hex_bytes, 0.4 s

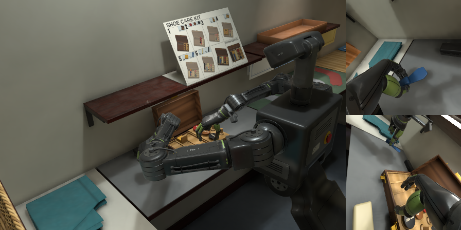R 114 823 1246, -12 99 5, -99 -12 3, 54, tips 15 13 124, 24 81 126, 7 81 125, -10 41 66, -21 39 60. L -156 827 1091, 0 100 1, 99 0 12, 19, tips 15 -30 125, 24 -64 125, 6 -64 126, -10 -43 56, -22 -42 51. Base. Camera 913, -3 48 88, 100 6 0

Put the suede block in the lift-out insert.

86C6537F58F07B0B58704800800800800800800800800800800800800800800800800800800800800800F46800800800800800800800800800800800800800800800800800800
